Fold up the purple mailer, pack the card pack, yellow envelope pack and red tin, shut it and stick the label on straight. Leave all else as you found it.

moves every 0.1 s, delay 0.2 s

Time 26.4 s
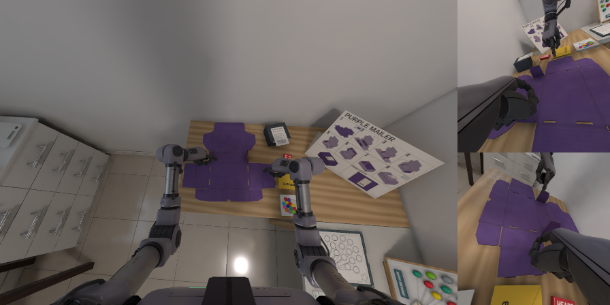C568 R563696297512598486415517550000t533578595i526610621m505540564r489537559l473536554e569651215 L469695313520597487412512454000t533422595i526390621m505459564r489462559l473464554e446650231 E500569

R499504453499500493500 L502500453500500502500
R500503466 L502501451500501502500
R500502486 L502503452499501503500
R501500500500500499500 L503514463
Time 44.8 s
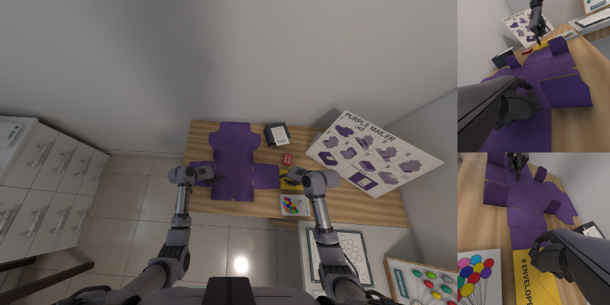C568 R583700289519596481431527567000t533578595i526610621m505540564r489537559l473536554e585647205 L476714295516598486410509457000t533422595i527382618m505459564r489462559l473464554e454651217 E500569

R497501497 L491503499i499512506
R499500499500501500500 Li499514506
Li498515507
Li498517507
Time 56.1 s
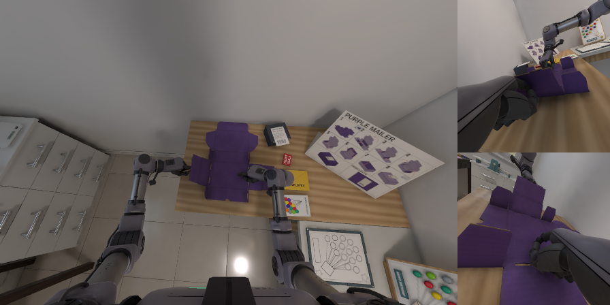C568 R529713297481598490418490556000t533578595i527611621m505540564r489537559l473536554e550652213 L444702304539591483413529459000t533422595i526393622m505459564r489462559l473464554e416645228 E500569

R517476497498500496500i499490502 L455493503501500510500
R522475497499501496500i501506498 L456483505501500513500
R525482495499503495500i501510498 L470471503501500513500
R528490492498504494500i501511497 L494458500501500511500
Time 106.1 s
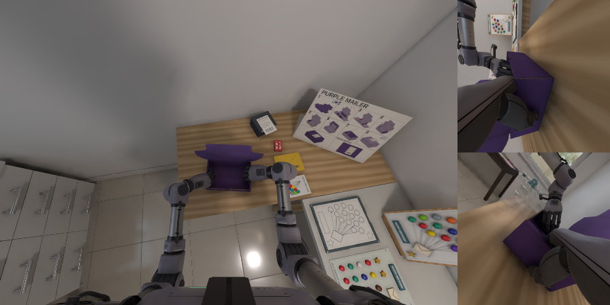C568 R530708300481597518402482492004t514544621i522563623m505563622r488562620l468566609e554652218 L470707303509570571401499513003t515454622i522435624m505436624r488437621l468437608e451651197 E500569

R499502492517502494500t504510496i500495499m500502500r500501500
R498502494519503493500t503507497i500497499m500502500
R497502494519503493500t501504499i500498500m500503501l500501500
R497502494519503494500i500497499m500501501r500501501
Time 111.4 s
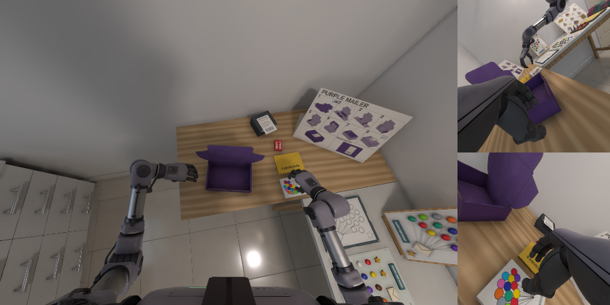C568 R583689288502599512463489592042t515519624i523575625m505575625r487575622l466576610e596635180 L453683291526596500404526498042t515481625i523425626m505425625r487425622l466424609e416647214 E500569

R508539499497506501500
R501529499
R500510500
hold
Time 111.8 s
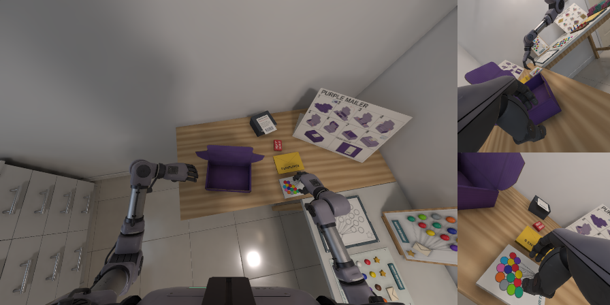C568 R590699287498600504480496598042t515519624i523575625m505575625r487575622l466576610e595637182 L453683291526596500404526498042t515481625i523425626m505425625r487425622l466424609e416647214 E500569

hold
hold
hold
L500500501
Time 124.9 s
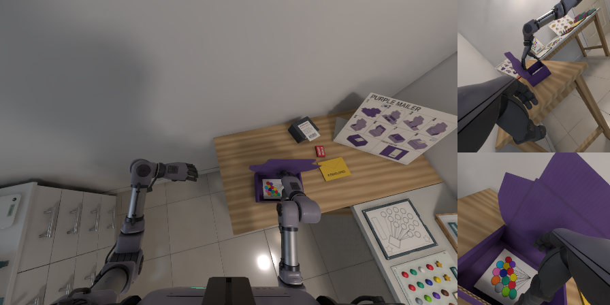C568 R565689284500600504501496600096t515485622i526607623m505608625r484608621l460604602e549645179 L453683292526597500404526498042t515481625i523425626m505425625r487425622l466424609e417647215 E500569

R556495492t500489495i501510493m500510493r499510493l498510493
R556497493t500489494i501511492m500511492r499510492l498509492
R555498497t500493494
R554499500500499500500l499504496
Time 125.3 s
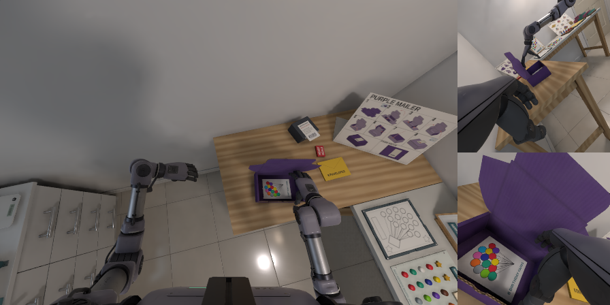C568 R583687281500600504501496600096t515475617i527617617m505619618r483619614l458614595e577641174 L453683292526596500404526498042t515481625i523425626m505425625r487425622l466424609e416647215 E500569

R555500502500498500500
R556501503500498499500r500501500
R554501505500498499500
R553502508500497500500
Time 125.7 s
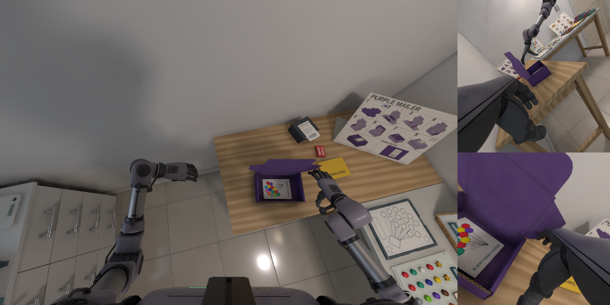C568 R606687281500600504499496600096t515470612i528623612m505624614r482624610l457618591e617616177 L453683292526596500404526498042t515481625i523425626m505425625r487425622l466424609e416647215 E500569

R550503516501497500500
R548503524501497499500
R543505530500496499500
R538505535500495499500
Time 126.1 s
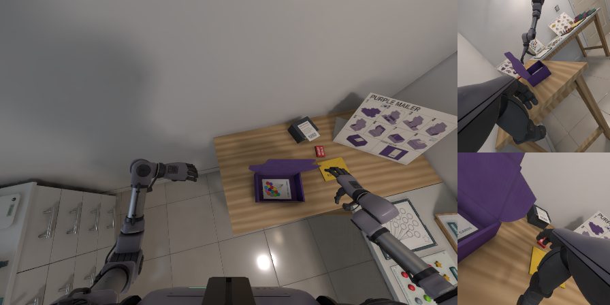C568 R629688286499600504495496600096t515470612i528623612m505624613r482624610l457618591e633598189 L453683292526596501404526498042t515481625i523425626m505425625r487425622l466424609e416647215 E500569

R532508539500494500500
R527513542500492500500
R520522540500491500500
R512531533500491499500
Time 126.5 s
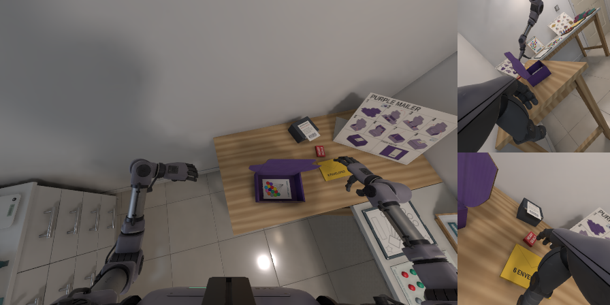C568 R646691301499600504487496599096t515470612i528623612m505624613r482624610l457618591e630609201 L453683292526597501403526498042t515481625i523425626m505425625r487425622l466424609e417647215 E500569

R504525519500494499500
R501511507
hold
R502500499
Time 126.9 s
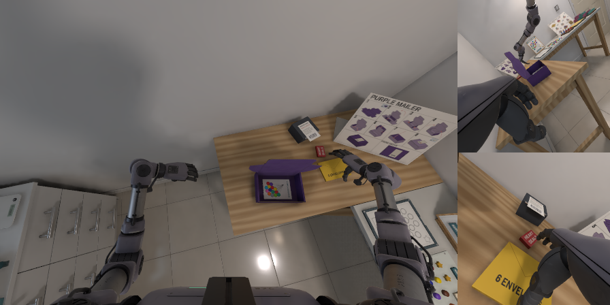C568 R649702313498600504476495597096t515470612i528623612m505624613r482624610l457618591e618624224 L452683292526597501403526498042t515481625i523425626m505425625r487425622l466424609e417647214 E500569

hold
R501509496498500499500
R503519489496500499500
R502521490
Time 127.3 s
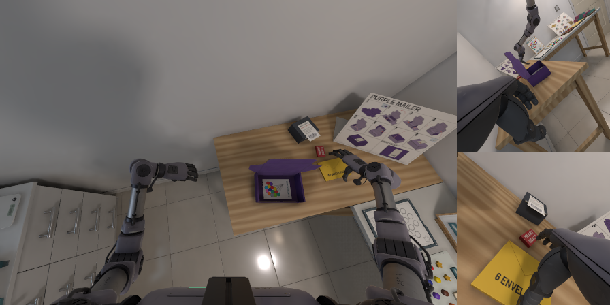C568 R650703312499600503476497597096t515470612i528623612m505624613r482624610l457618591e617625225 L453683292526597501404526498042t515481625i523425626m505425625r487425622l466424609e417647215 E500569

R501516496
R501511500499500499500
R500508501
R499505500
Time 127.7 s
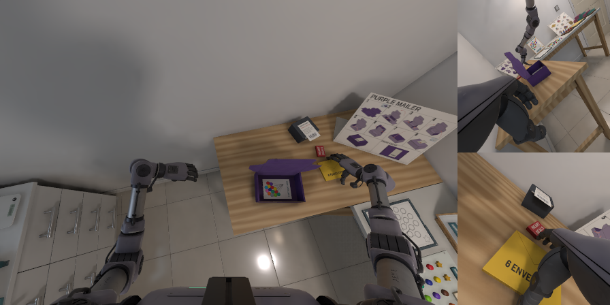C568 R651710309500600500477499597096t515470612i528623612m505624613r482624610l457618591e615626228 L453683292526597500404526498042t515481625i523425626m505425625r487425622l466424609e417647215 E500569

R500502500
R500500503
R499500507
R498500509
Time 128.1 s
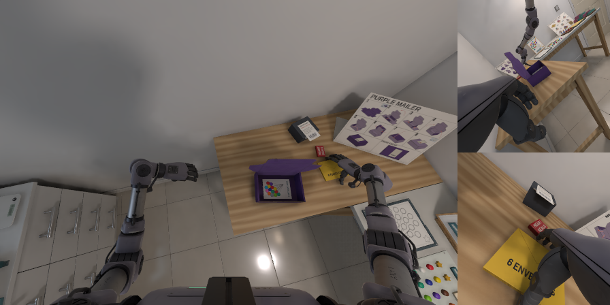C568 R651712309500600500476500597096t515470612i528623612m505624613r482624610l457618591e614627230 L453683292526597500404526498042t515481625i523425626m505425625r487425622l466424609e417647215 E500569

R498500509
R498500506
hold
hold
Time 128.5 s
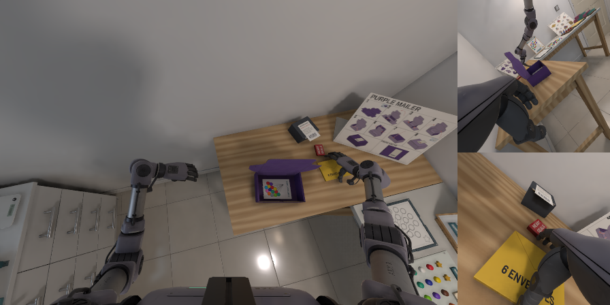C568 R650711313500600500476500597096t515470612i528623612m505624613r482624610l457618591e612627235 L453683292526597501404526498042t515481625i523425626m505425625r487425622l466424609e417647215 E500569

hold
hold
hold
R501500500
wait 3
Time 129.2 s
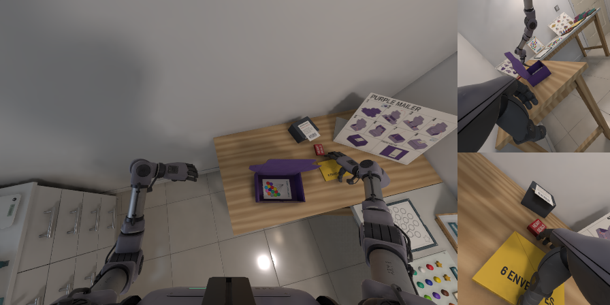C568 R650712313500600500476500597096t515470612i528623612m505624613r482624610l457618591e612627235 L453683292526597500404526498042t515481625i523425626m505425625r487425622l466424609e417647215 E500569

R501499499501500501500t500501503i500497502m500497502r500497502l501497503
R501499498503500501500t500504505i499495504m500495504r501494504l501495505
R501499497503500500500t500504504m500495504l501495505
R500499498503500500500t500503502i499495504m500495504r501495504l501495504
Rt500502501i499495504m500495504r500496503l501495504
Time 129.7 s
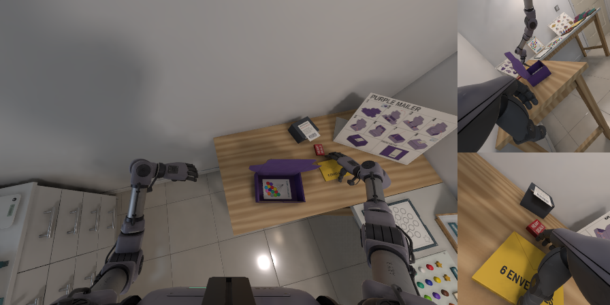C568 R650711313500600502476498597096t515473616i528620615m505621616r482620613l458614595e613627234 L453683292526596501404526498042t515481625i523425626m505425625r487425622l466424609e417647215 E500569

R500500500i499494503m500495503r500496503l501495503
Rt500502500i499493504m500494503r501495503l501495503
Ri499494503m500494503r501495503l501495503
Rt500503500m500495503r501495503l501496503
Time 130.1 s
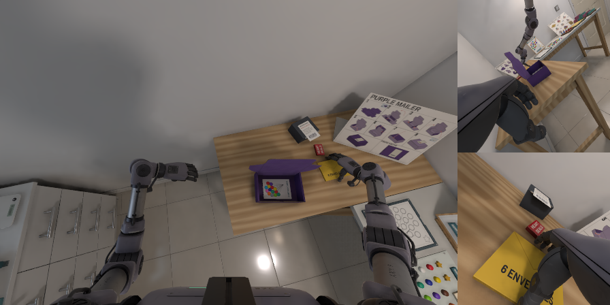C568 R650711313500600504476496597096t515476618i527612620m505614621r483614617l459606600e613627232 L453683292526597500404526498042t515481625i523425626m505425625r487425622l466424609e417647215 E500569

Rt500505502i500496503m500495503r500495503l501497503
Rt500505503m500495502r500495502l501497502
Rt500505503i500496502m500495501r500495501l501496502
Rt500505503i500496502m500494501r500496501l501496502
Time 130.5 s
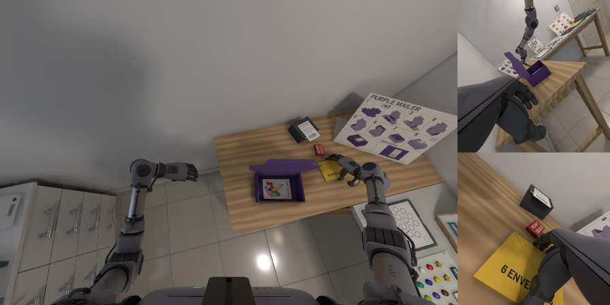C568 R650711313499600504476496597096t515480619i526608623m505609624r484608621l460602603e613627232 L453683292526597500404526498042t515481625i523425626m505425625r487425622l466424609e417647215 E500569

Rt500503502i500501500r500495500l501496502
Rt500501500m500495501r500499500l501496502
Rm500495500l501495502
Rm500495500
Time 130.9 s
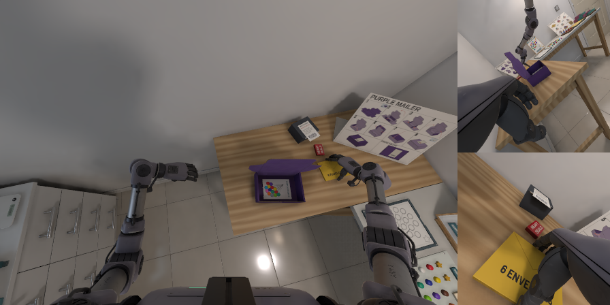C568 R650711313500600504476496597096t515481620i526606624m505605625r484604621l462595607e613627232 L453683292526597501404526498042t515481625i523425626m505425625r487425622l466424609e417647215 E500569

Rt500495498i500498501m500499500r500498501l499505498
Rt500499500i500494502m500498501r500497501
Rt499506503i499492503m500496501r500497501
Rt499509504i500492502m500495501
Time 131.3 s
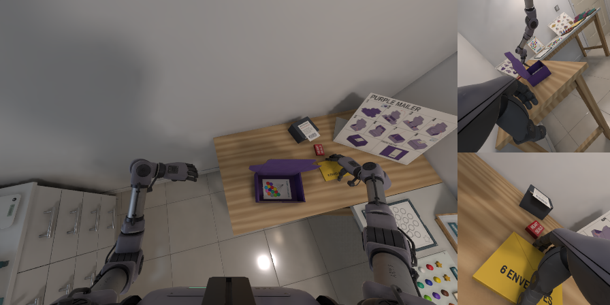C568 R650711313500600504476496597096t515478619i526605625m505604625r484603622l462594607e613627232 L453683292526596501404526498042t515481625i523425626m505425625r487425622l466424609e417647215 E500569

Rt500507503i500495502
Rt500501500i500499500m500499500
R500501498t501500500r500501500
R500498498l500499500
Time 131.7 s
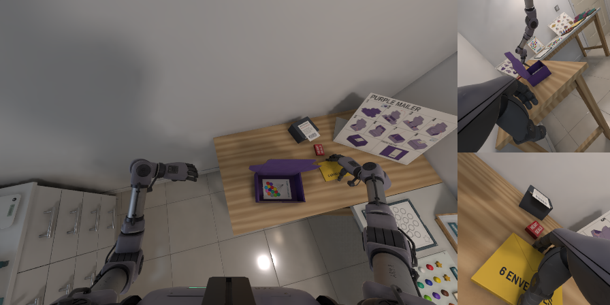C568 R650710313499600505477495597096t515478619i526602626m505602625r484602622l461597606e613627232 L453683292526596501404526498042t515481625i523425626m505425625r487425622l466424609e417647215 E500569

R500494499t501502501
R500487500t500503501m500498500
R500480500t499503501i500497501
R501472500t499504501i500497501m500498500
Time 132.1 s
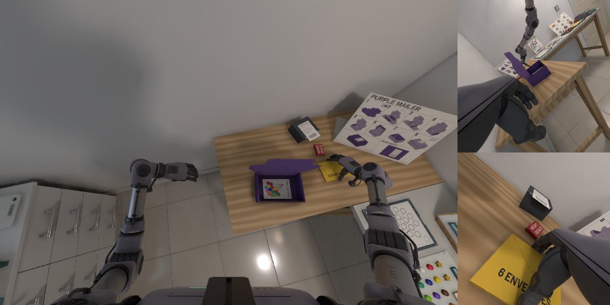C568 R650709313499600504477496597096t516478619i525601625m505602625r484602622l462596606e614627230 L453683292526597500404526498042t515481625i523425626m505425625r487425622l466424609e417647215 E500569

R500468500t500492496i500499500l498507497
R500478500500500501500t500495497i500498499m500496500r500497499l499504498
Rt500496498i500498499m500495500
Ri500497499m500495500r500496500l501497502
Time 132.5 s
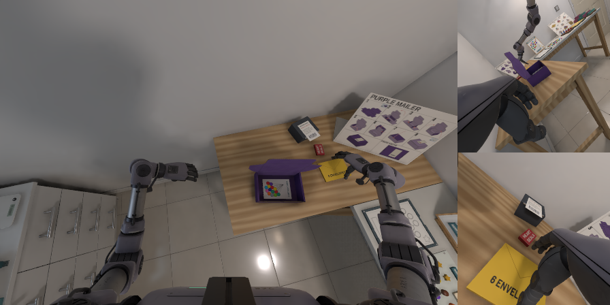C568 R650697313500600504476496597096t515477618i525598626m505599625r484602622l461601604e619623222 L453683292526596500404526498042t515481625i523425626m505425625r487425622l466424609e417647215 E500569

Ri500495500m500495500r501495500l501497502
Ri499494500m500495500r501494500l501495502
R499498496500501500500t500498500i499494500m500495500r500495500l501496502
R497497493500502500500t500495497i499495500m500495500r500495500l501496501
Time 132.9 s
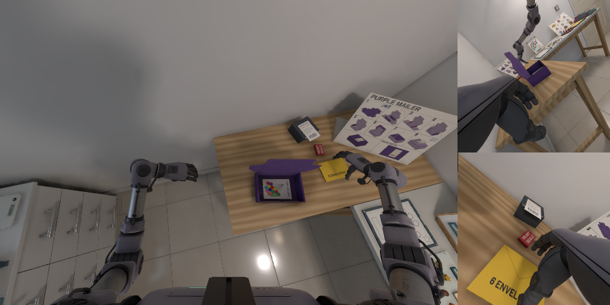C568 R650696312499600504477496597096t515476617i525593625m505593625r485596622l462596606e620622222 L453683292526597500404526498042t515481625i523425626m505425625r487425622l466424609e417647215 E500569

R498498494t500495497i499494500m500495500r500495500l501496501
R499499498500501500500i499494500m500495500r500495500
Ri499495500m500495500r500495500l501495501
Ri500495500m500495500r500495500l501494500
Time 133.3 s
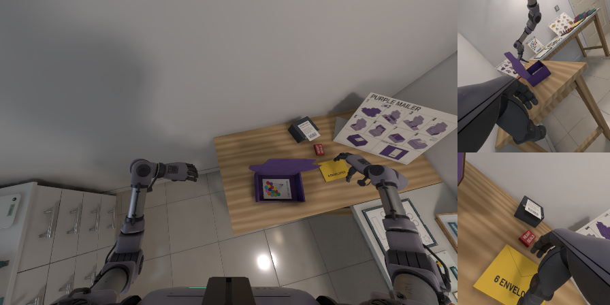C569 R650696310499600504479496598096t515471615i524586625m505586625r485589622l463589609e622621218 L453683292526596500404526498042t515481625i523425626m505425625r487425622l466424609e417647215 E500569

Ri500495500m500495500r500495500l501495500
Ri500495500m500495500r500495500l501496500
Ri500495500m500495500r500495500l501495500
Ri500495500m500495500r500495500l501495500
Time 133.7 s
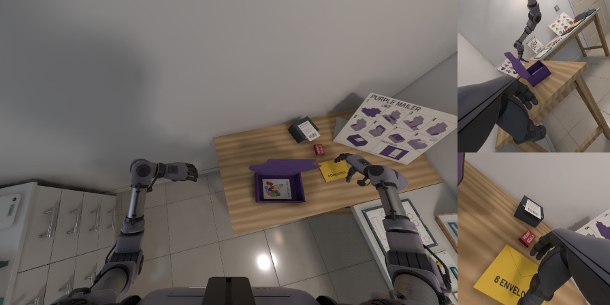C568 R650695310499600504479496598093t515470614i523578625m505579625r486582622l465581609e622621218 L453683292526597500404526498042t515481625i523425626m505425625r487425622l466424609e417647215 E500569

Ri500495500m500495500r500495500l501495500
Ri500495500m500495500r500495500l501495500
Ri500495500m500495500r500495500l501495500
Ri500495500m500495500r500495500l501495500
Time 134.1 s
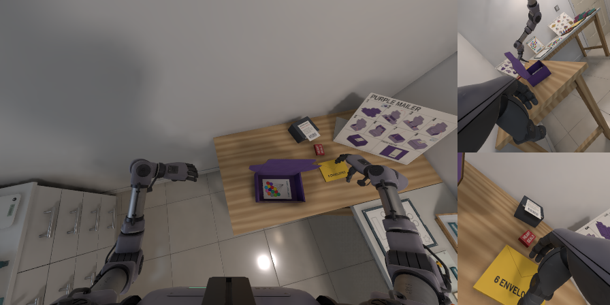C568 R650695310499600504479496598088t515470614i523573625m505573625r487577622l466576609e622621218 L453683292526597500404526498042t515481625i523425626m505425625r487425622l466424609e417647215 E500569

Ri500495500m500495500r500495500l501495500
Ri500495500m500495500r500495500l501495500
Ri500495500m500495500r500495500l501495500
Ri500495500m500495500r500495500l501495500
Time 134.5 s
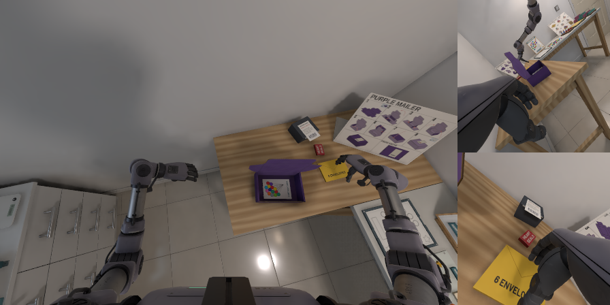C568 R650695310499600504479496598081t515470614i522566625m505567625r487570622l467569609e622621218 L453683292526597500404526498042t515481625i523425626m505425625r487425622l466424609e417647215 E500569

Ri500495500m500495500r500495500l501495500
Ri500495500m500495500r500495500l501495500
Ri500495500m500495500r500495500l501495500
Ri500495500m500495500r500495500l501495500
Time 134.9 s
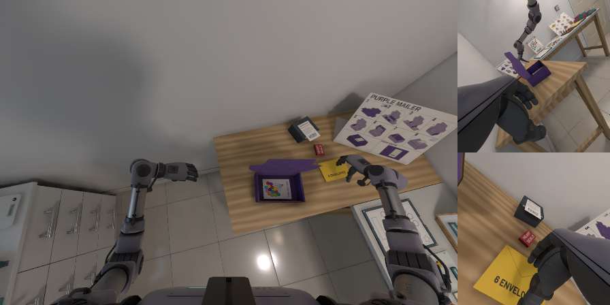C568 R650695310499600504479496598074t515470614i522559625m505560625r488563622l469562609e622621218 L453683292526597500404526498042t515481625i523425626m505425625r487425622l466424609e417647215 E500569

Ri499495500m500495500r500495500l501495500
Ri499494500m500494500r500495500l501495500
Rt500503502i500498499m500499499r501494500l501495500
Rt500509505i500495497m500498498r501494500
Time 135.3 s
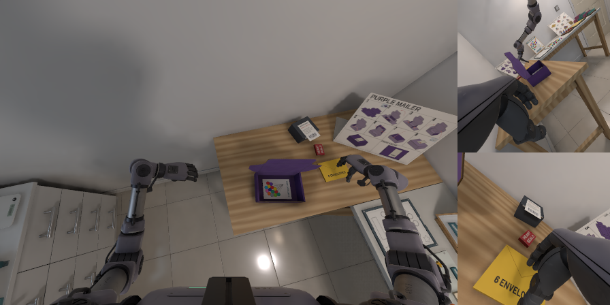C568 R650695310499600504479496598069t515470614i521554626m505554626r488558622l470556609e622621218 L453683292526597500404526498042t515481625i523425626m505425625r487425622l466424609e417647215 E500569

Rt500502502i500499500m500498500r500498500
Rt500502501r500498500
Rt500500499
Rt500502500
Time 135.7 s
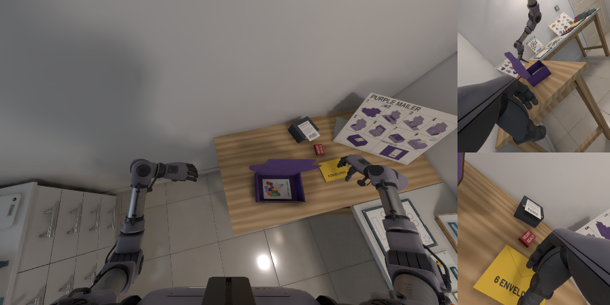C568 R650695310499600504479496598060t515476618i521551625m505551625r489552622l471552609e622621218 L453683292526597500404526498042t515481625i523425626m505425625r487425622l466424609e417647215 E500569

Rt500503501
Rt500505502
hold
hold
Rt500504502
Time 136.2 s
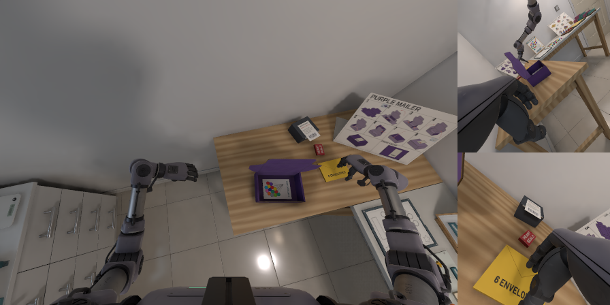C568 R650695310499600504479496598056t515479619i521551626m505550625r489551622l471552609e622621218 L453683292526597500404526498042t515481625i523425626m505425625r487425622l466424609e417647215 E500569

Rt500504503
Rt500504503
Rt500505502
Rt500507502
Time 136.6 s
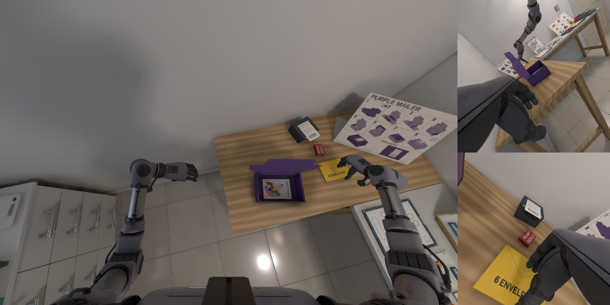C568 R650695310499600504479496598052t515484622i521551626m505550625r489551622l471552609e622621218 L453683292526597500404526498042t515481625i523425626m505425625r487425622l466424609e417647215 E500569

Rt500507502
Rt500508501
Rt500499500
Rt500499500
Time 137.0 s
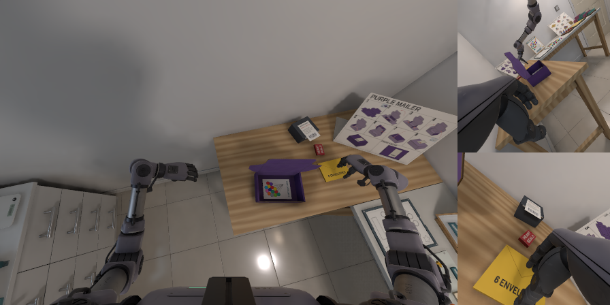C568 R650695310499600504479496598043t515492624i521551626m505550625r489551622l471552609e622621218 L453683292526597500404526498042t515481625i523425626m505425625r487425622l466424609e417647215 E500569

Rt500502500
Rt500506500
hold
Rt500504500
Rt500505500
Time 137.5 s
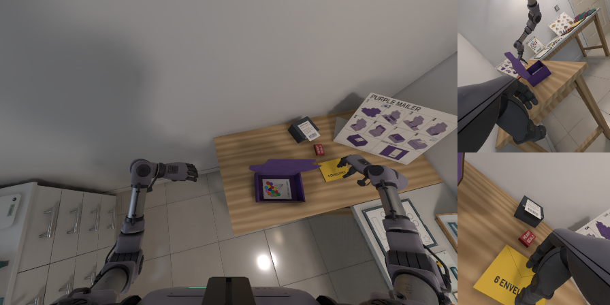C568 R650695310499600504479496598039t515497624i521551626m505550625r489551622l471552609e622621218 L453683292526597500404526498042t515481625i523425626m505425625r487425622l466424609e417647215 E500569

Rt500505500
Rt500505500
Rt500506500
Rt500509500
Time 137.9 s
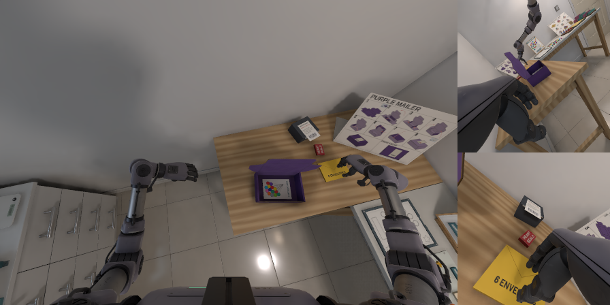C568 R650695310499600504479496598034t515502624i521551626m505550625r489551622l471552609e622621218 L453683292526597500404526498042t515481625i523425626m505425625r487425622l466424609e417647215 E500569

Rt500510500
Rt500511500
Rt500511500
Rt500511500
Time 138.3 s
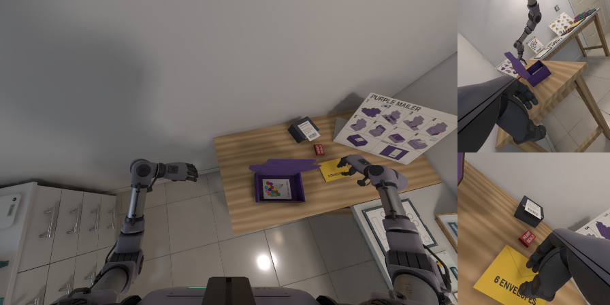C568 R650695310499600504479496598024t515511624i521551626m505550625r489551622l471552609e622621218 L453683292526597500404526498042t515481625i523425626m505425625r487425622l466424609e417647215 E500569

Rt500511500
Rt500510500
Rt500509500
Rt500507500i501507500m500508500r499506500l499505500
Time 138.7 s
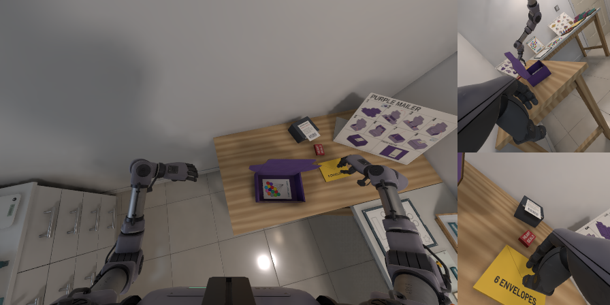C568 R650695310499600504479496598011t515525625i521551626m505550625r489551622l471552609e622621218 L453683292526597500404526498042t515481625i523425626m505425625r487425622l466424609e417647215 E500569

Rt500501500i501510501r499512501l498509500
Rt500495500i501513500m500510500r499509500l497513500
Rt500491500i501513500m500511500r499509499l498509500
Rt500489500i501508499r499510499l498510500
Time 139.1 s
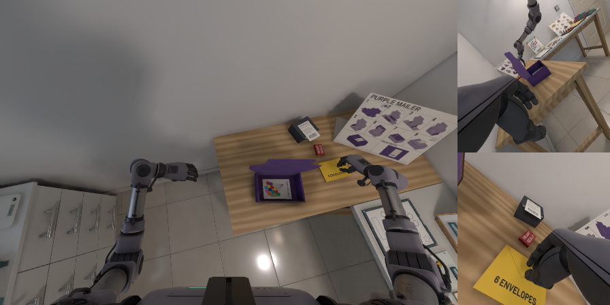C568 R650695310499600504479496598008t515534625i521556626m505556625r488557622l470557609e622621218 L453683292526597500404526498042t515481625i523425626m505425625r487425622l466424609e417647215 E500569

Rt500489500i501511500m500512500r499514500l498509500
Rt500489500i501512500m500513500r499512500l498511500
Rt500489500i501513500m500514500r499512500l498510500
Rt500489500i501512500m500512500r499511500l498512500
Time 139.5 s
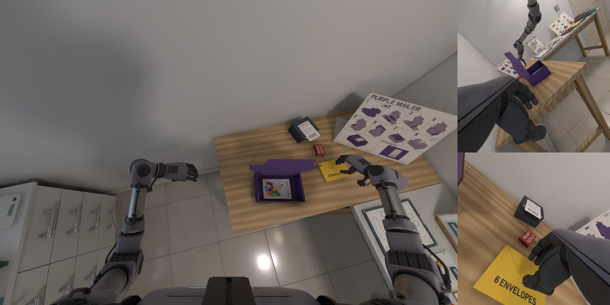C568 R650695310499600504479496598032t515522625i522570625m505568625r487571621l467570610e622621218 L453683292526597500404526498042t515481625i523425626m505425625r487425622l466424609e417647215 E500569

Rt500489500i501511500m500512500r499512500l498509500
Rt500489500i501511500m500512500r499511500l498511498
Rt500489500i501510500m500511500r499511500l498510497
Rt500489500i501510500m500511500r499509500l498510496
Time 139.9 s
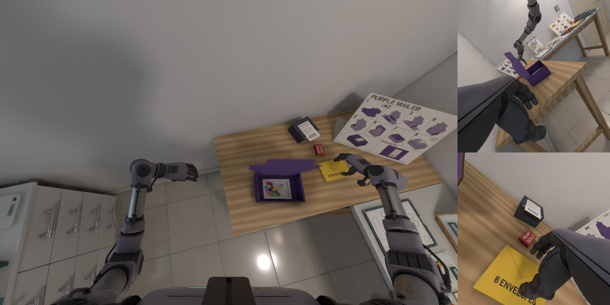C568 R650695310499600504479496598063t515508625i524586626m505586625r486586622l464585610e622621218 L453683292526597500404526498042t515481625i523425626m505425625r487425622l466424609e417647215 E500569

Ri501510500m500511500r499508500l498508496
Rt500490497m500511499r499511499l498508496
Rt500489495i501510496m500510497r499512498l498507496
R500501500t500492497i500505498m500499500r500501500l499503498
